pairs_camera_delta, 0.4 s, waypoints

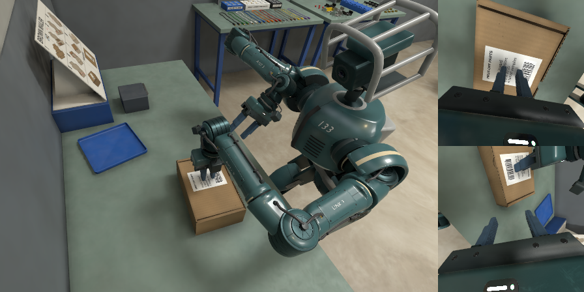R 65 -48 830, -66 67 34, -66 -31 -69, 60. L -36 94 784, -13 65 74, 92 -19 33, 21. Base. Camera 717, 9 -70 -71

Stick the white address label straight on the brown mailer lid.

R: position x=+0 y=-1 z=+0 rotation rx=-0.5 ry=-0.5 rz=+0.6 | L: position x=+1 y=-6 z=-7 rotation rx=-0.2 ry=+0.4 rz=+0.6 grip=+57 | base forward=+0 left=+0 turn_left=+0.0
